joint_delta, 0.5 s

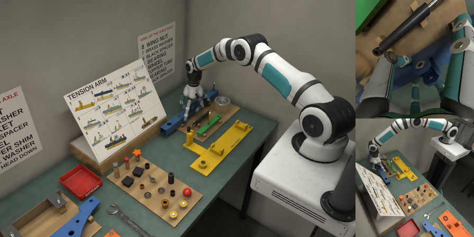R joints 21 71 57 0 52 -21, 704 -249 39, 0 0 -100, 100 0 0, 36, tips 0 -25 146, 106 -35 135, 14 23 145, -14 23 145, -106 -35 135. Torso joints 834. Base. Camera -17 802 953, 49 -62 -61, -78 -63 2

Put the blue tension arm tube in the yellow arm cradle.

R500488507500504500485t500528482i487504508m491478488r509478488l513504508 B500500500
